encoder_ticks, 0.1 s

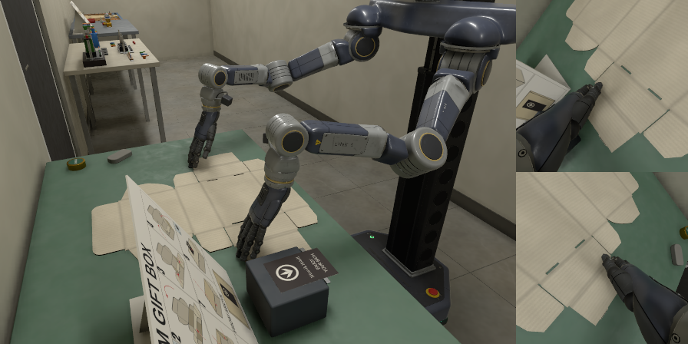R joints 20 71 -59 49 54 -91 14, 606 -183 822, -48 -6 -88, 87 12 -48, 30, tips 56 104 74, 27 143 97, 5 154 100, -18 145 97, -39 120 89. L joints 26 68 -45 46 43 -94 -2, 608 282 822, -47 7 -88, -87 13 48, 29, tips 55 -104 75, 27 -143 97, 5 -153 102, -18 -145 98, -39 -120 88. Torso joints 486. Base. Camera 899 876 1328, -32 -82 -48, -93 38 -2
2271,2861,1374,2605,2659,1012,2202,30,56,104,74,27,143,97,5,154,100,-18,145,97,-39,120,89,2339,2824,1533,2570,2535,982,2021,29,55,-104,75,27,-143,97,5,-153,102,-18,-145,98,-39,-120,88,486,0,0,2048

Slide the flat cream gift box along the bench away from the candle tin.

2258,2867,1375,2573,2663,1018,2189,29,56,104,74,27,143,97,5,152,103,-18,145,98,-40,122,86,2324,2834,1533,2532,2537,988,2013,27,55,-104,75,27,-143,97,5,-150,106,-18,-145,98,-40,-123,85,486,-3,0,2048
